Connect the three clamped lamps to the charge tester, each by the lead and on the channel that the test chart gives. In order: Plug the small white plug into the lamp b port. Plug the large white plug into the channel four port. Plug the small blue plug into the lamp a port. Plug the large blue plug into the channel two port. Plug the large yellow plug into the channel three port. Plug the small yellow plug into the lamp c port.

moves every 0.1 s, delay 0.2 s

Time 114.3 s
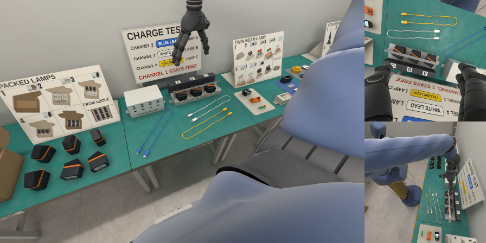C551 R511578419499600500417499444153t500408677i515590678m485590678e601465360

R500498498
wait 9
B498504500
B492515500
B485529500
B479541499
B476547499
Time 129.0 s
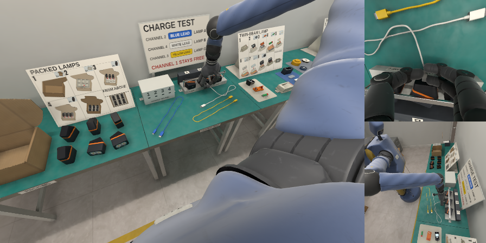C551 R542641446504598518407511464002t500485659i515506659m485513660e613499376

R499498499
Ri500497499
Rt500503498i500501500m500498499
Rt500498499i500508500m500503499
Rt500494500i500513501m500506500
Rt500493500i500512501m500507500
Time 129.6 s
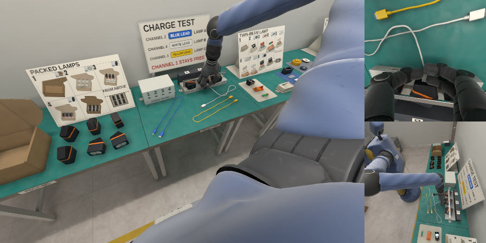C551 R542641446504598518407511464002t500485659i515506660m485513660e614499376

Rt500495500
Ri500503500m500502500
hold
R500497498
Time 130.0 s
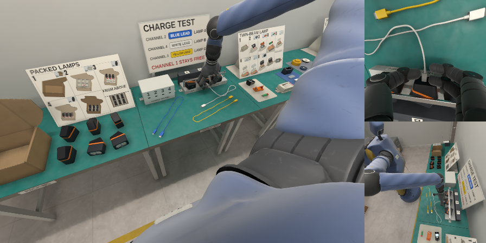C551 R542641446504598518407511464018t500479659i515519660m485519660e614499375

R501490496500497500500t500501500
R502482493500493500500
R503476490500488500500
R504474486499483501500
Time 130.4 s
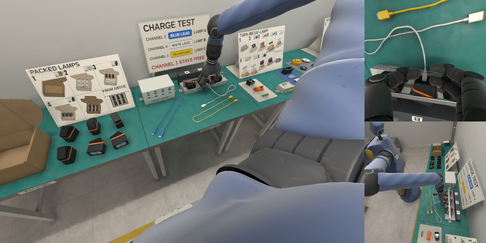C551 R542638445504598518409511461019t500479658i515520660m485519660e615498375

R505477483499475501500
R505479480498468501500
R505484477498465500500e527508482
R503488475498463500500e525508483
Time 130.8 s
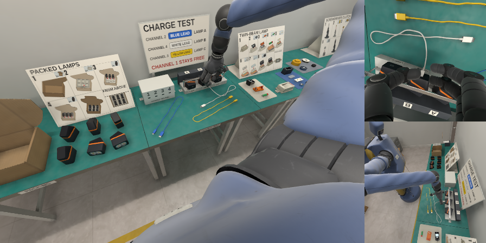C551 R544629439497598518424509436018t500479658i515520660m485519660e624496367

R501493473497463500500
R498496473497464500500
R495500473497464500500
R493504474497464500500
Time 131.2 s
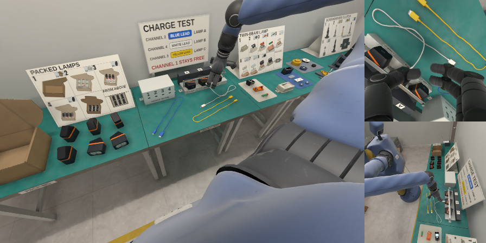C551 R545625429489599511468507406018t500479658i515520660m485519660e634498359

R490506475497464499500
R488508477498463499500
R485510480498463499500
R484512481498464499500
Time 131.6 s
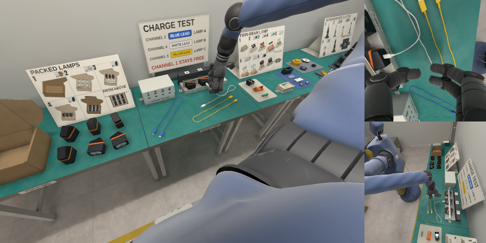C551 R541628418487599501520503402018t500479658i515520660m485519660e633496359

R485513485498470499500
R487512488498478500500
R492506493499488500500
hold
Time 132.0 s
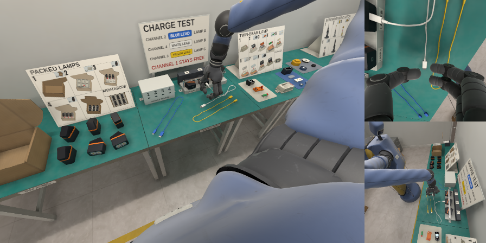C551 R535634412491599493562500422018t500479658i515520660m485519660e622490365

R500498498
hold
R500501499t500498500i500502500m500502500
R500511501
